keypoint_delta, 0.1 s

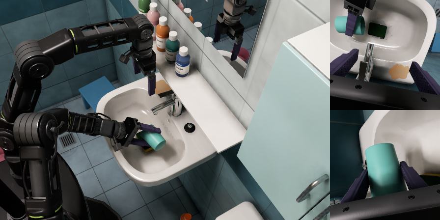R -34 1152 683, 82 55 14, -48 80 -35, 64. L -68 961 818, 0 100 0, -48 0 87, 110. Camera 2028, 1 81 58, 100 -1 0

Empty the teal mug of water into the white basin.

R499474489499501485504491515 L500500500500500500500500500
